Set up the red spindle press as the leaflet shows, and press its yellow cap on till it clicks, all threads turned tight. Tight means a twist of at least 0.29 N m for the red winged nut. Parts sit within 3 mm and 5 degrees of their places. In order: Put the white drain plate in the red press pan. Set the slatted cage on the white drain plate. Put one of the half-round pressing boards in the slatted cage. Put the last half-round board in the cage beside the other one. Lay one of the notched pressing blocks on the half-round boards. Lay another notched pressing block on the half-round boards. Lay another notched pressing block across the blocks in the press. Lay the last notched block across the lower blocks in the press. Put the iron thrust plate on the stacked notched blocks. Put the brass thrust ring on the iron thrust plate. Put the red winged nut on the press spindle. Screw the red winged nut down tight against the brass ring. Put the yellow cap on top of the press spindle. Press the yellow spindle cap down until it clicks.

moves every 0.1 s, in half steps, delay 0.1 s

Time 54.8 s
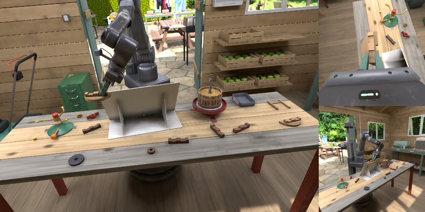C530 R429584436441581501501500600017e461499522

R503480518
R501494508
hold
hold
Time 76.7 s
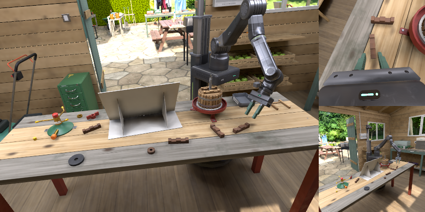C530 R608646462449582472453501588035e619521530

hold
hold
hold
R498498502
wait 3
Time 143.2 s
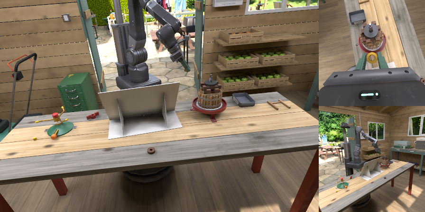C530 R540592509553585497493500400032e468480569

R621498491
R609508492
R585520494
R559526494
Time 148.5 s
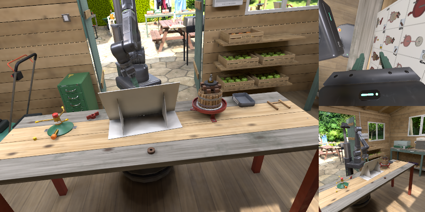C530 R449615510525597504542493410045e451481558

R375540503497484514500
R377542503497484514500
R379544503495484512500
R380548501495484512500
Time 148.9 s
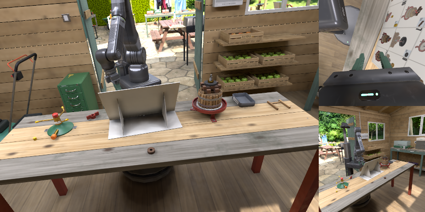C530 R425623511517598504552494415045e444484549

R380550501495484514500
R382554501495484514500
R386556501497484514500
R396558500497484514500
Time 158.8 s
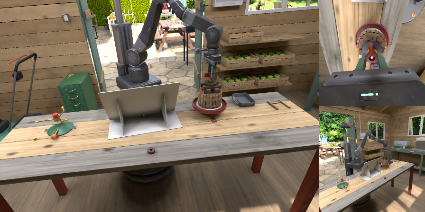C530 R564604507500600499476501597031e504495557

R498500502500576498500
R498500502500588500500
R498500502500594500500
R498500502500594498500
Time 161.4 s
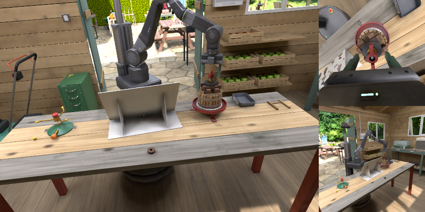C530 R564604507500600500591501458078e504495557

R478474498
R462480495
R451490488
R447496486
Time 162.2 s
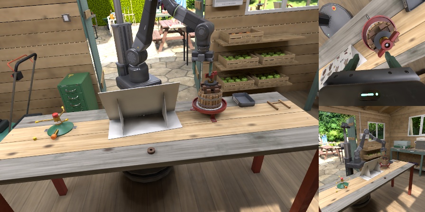C530 R550600507500600500591500458078e493489559

R504500552
R524500548
R542500531500498500500
R549500512
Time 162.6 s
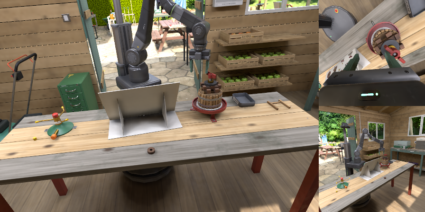C530 R550600517500600500591500458077e491487564

R549502490
R540502469
R524502454
R502500446
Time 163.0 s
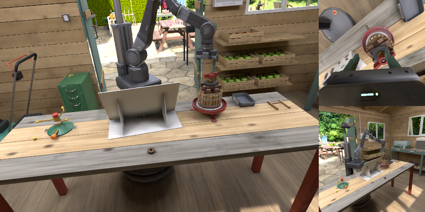C530 R560600516499600500591501459077e498491562

R480500450
R461500461
R447500482
R446500504
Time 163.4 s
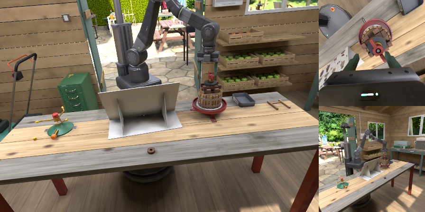C530 R557601505500600500591500459078e499492557

R452500526
R463500543
R486500553
R508500553
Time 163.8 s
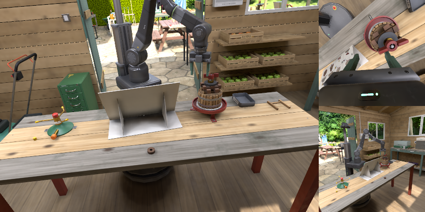C530 R548601509500600500591500459078e492488561

R529500544
R542500529
R550502506
R549502484
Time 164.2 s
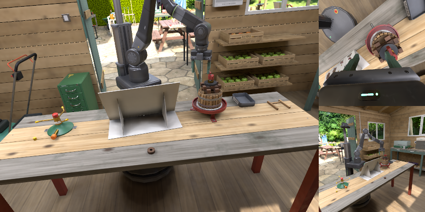C530 R553601518500600500591500458077e494488564

R537500465
R520500451
R496500448
R476500452
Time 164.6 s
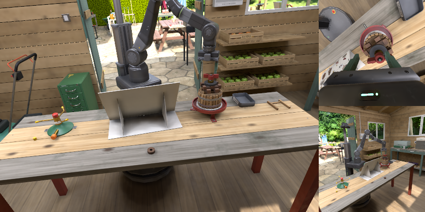C530 R561602511499600500591501459077e501493559

R458500467
R447500484
R445500508
R452500530
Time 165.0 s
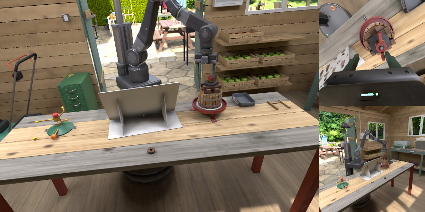C530 R553603505500600500591500459078e496491558

R468500546
R490500553
R512500551
R531500542
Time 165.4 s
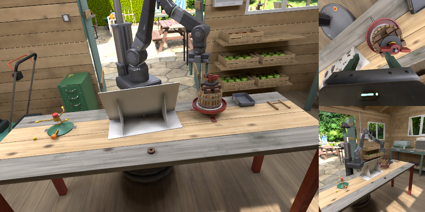C530 R548603514500600500591500459078e492488563

R544502523
R552502502
R546500479
R535500461
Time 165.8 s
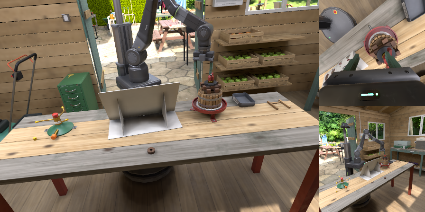C530 R558603518499600500591501459077e499491562

R514500449
R492500447
R469500456
R454500468
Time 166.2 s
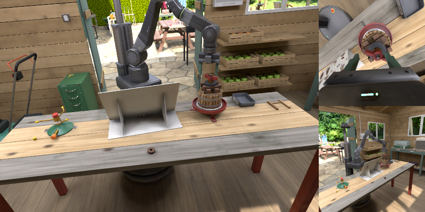C530 R560604508499600500591501459077e501493557

R444500492
R451500508
R494498502
R541498491
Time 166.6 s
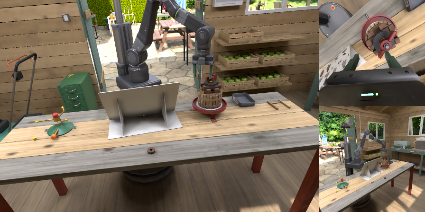C530 R551604506500600500591500459078e497491557

R562506505
R556510522500500500474
R535514519
R516520505
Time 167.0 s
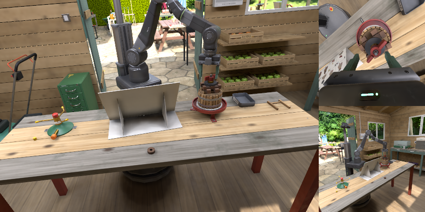C530 R563606507500600500591500459078e504496556

R504512498
hold
R496498502
hold
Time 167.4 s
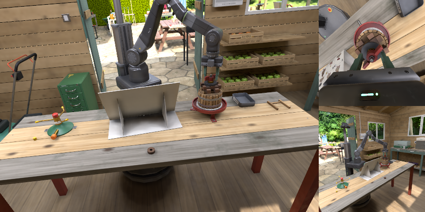C530 R564608507500600500591500459052e506497556

hold
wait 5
R496496502
hold
hold
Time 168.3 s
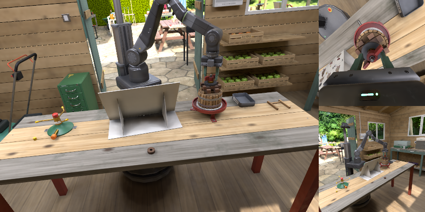C530 R564608507500600500591500459052e505496556

hold
R498502500500500500494
R498504500500500500460
R498502502500500500460
R498498502500500500461
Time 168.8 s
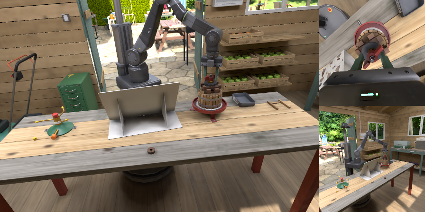C530 R564609507500600500591500459031e506497556

hold
R496498502500504500500
R496498502500526500500
R496498502500550500500
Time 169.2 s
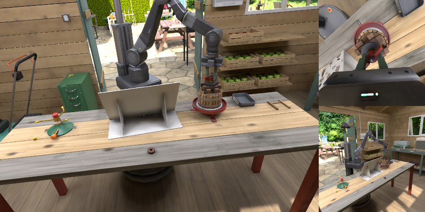C530 R565609507500600500591500458031e506497556

R496498502500568500500
R496498502500580500500
R496498502500584500500
R496498502500584500500
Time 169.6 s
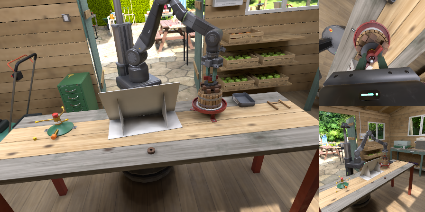C530 R564609507500600500554500416031e506497556

R496498502500584500500
R496498502500582500500
R496498502500570500500
R496496502500552500500
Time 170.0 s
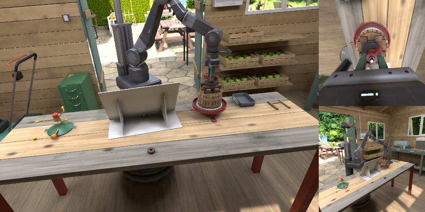C530 R564609507500600500495500400031e506497556

R496496502500530500500
hold
hold
R496496502500500500540
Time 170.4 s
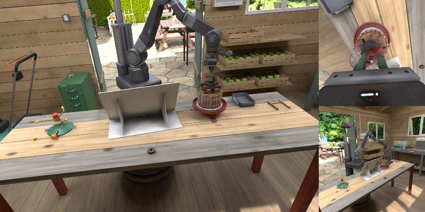C530 R564609507500600500476500403031e506497556

R496496502500500500540
R496496502500498500540
R496496502500498500540
R498498500498500500540
R498500500500500500524
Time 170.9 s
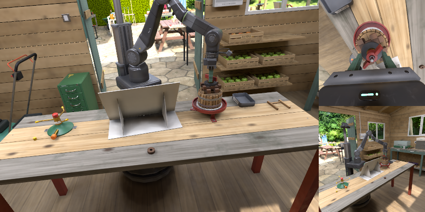C530 R564609507500600500476500403071e506497556

hold
hold
R498498502498496500500
R498498502498474500500
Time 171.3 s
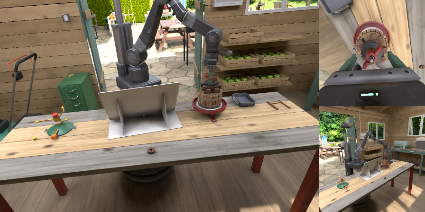C530 R564609507500600500477500403094e506497556

R498496502500450500500
R496498500502432500500
R496498500500420500500
R498498500500416500500
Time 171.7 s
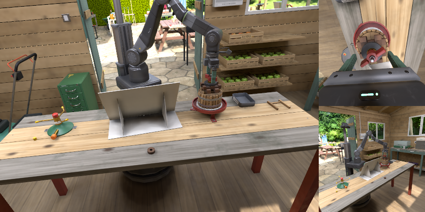C530 R564609507500600500510500401094e506497556

R498498502500414500500
R498498502500414500500
R498498502500416500500
R498498502500416500500
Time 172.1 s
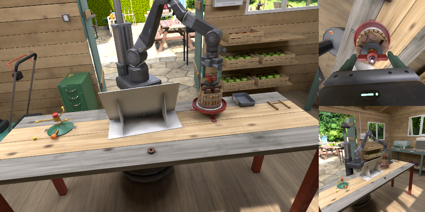C530 R564609507500600499574500433094e506497556

R496498500502414500500
R496498500502414500500
R498498502500416500500
R498498502500416500500
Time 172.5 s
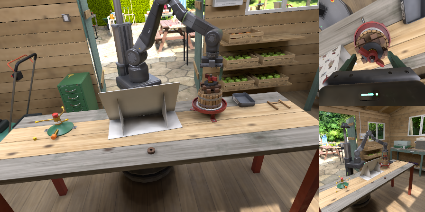C530 R564609507500600500600500493094e506497556

R498498502500416500500
R496498500500416500500
R496498502500414500500
R498498502500414500500
